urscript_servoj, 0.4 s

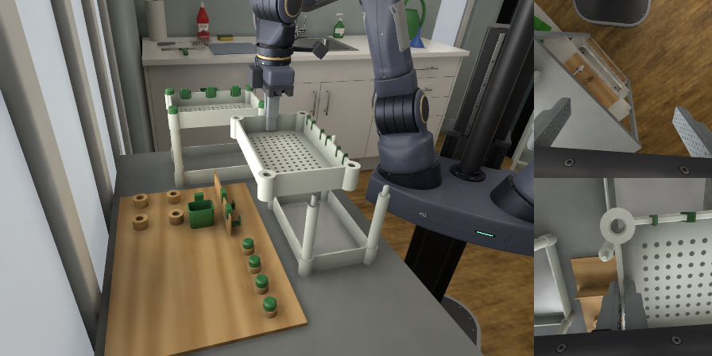R joints 6 6 -12 88 -18 80 30, 395 -404 229, 0 -1 -100, 72 70 -1, 4. L joints -37 12 -2 91 -16 90 37, 366 90 292, 0 0 -100, 0 100 0, 110. Torso joints 503. Base. Camera 991 -99 506, -76 -39 -52, -48 88 4
servoj([0.1010, 0.1118, -0.2117, 1.5387, -0.3221, 1.3917, 0.5288]) # right
rq_move(247) # right
servoj([-0.6455, 0.2024, -0.0395, 1.5834, -0.2773, 1.5626, 0.6378]) # left
rq_move(0) # left
set_torso([0.503])
set_base([0.000, 0.000, 0.0000])

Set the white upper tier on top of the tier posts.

servoj([0.0402, -0.1340, -0.1552, 1.8174, -0.3686, 1.4015, 0.6564]) # right
rq_move(255) # right
servoj([-0.6447, 0.2044, -0.0400, 1.5820, -0.2776, 1.5613, 0.6366]) # left
set_base([0.000, 0.000, -0.0002])
